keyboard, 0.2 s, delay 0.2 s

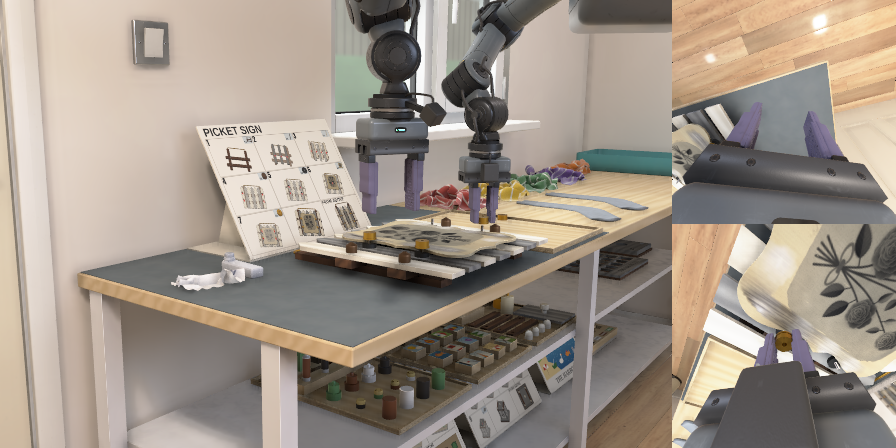R 302 271 1511, 0 100 0, -99 1 -11, 24. L 81 173 1075, 0 100 0, -91 0 -40, 60. Base. Camera 354, 0 19 98, 100 0 0

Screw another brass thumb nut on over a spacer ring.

R> f5 x12
